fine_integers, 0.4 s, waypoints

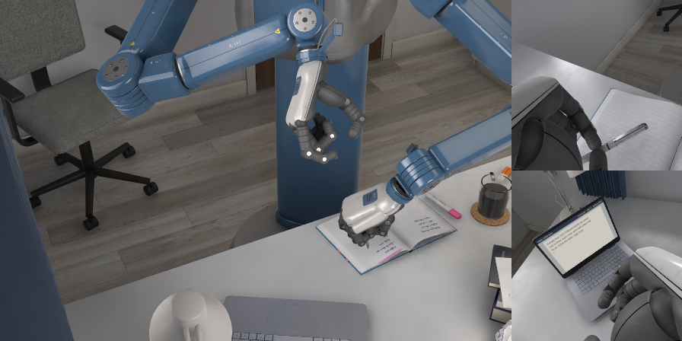R 521 249 376, 8 72 -69, 78 -48 -41, 25, tips 23 34 154, 24 99 157, 9 62 105, -14 58 94, -30 55 84. L 406 283 36, -18 5 -98, -28 96 10, 0, tips 25 -55 155, 26 -76 156, 9 -64 89, -14 -61 79, -31 -60 72. Camera 1697 524 1247, -73 -30 -61, -36 93 -3
52139,24890,37622,-21760,-9982,-5281,2479,2322,3410,15436,2365,9872,15651,910,6166,10533,-1382,5752,9397,-3025,5508,8437,40632,28296,3626,4288,-29412,-1167,0,2534,-5479,15470,2638,-7588,15622,927,-6407,8856,-1427,-6065,7933,-3108,-5967,7183

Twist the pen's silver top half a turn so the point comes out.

52113,24893,37638,-21759,-9982,-5282,2493,2315,3432,15428,2362,9878,15646,907,6167,10545,-1386,5759,9418,-2993,5502,8425,40692,28418,1365,4292,-29423,-1169,0,2769,-7868,14274,3336,-4887,13234,924,-6414,8856,-1443,-6069,7959,-3041,-5967,7167
